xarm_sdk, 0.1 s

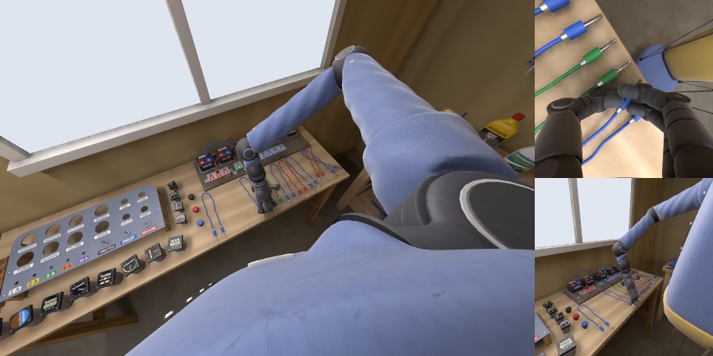R 466 -189 13, -28 -11 -95, -82 55 17, 0, tips 0 -12 157, 15 0 158, -15 14 160. Base. Head -24 57. Camera 122 -34 859, 50 -22 -84, -40 -92 0
arm.set_servo_cartesian([465.6, -189.1, 12.8, 169.7, -14.4, -121.5])
arm.set_gripper_position(0)
arm.move_thumb(0.0, -12.2, 157.3)
arm.move_index(15.2, 0.4, 157.5)
arm.move_middle(-15.2, 14.4, 160.2)
base.move(0.0, 0.0, 0.0)
head.move(-23.5, 56.6)

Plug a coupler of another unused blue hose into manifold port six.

arm.set_servo_cartesian([474.3, -191.7, 54.2, 171.7, -11.1, -120.0])
arm.move_thumb(0.0, -6.2, 154.2)
arm.move_index(15.2, -1.6, 156.7)
arm.move_middle(-15.2, 5.8, 156.5)
head.move(-23.4, 56.6)
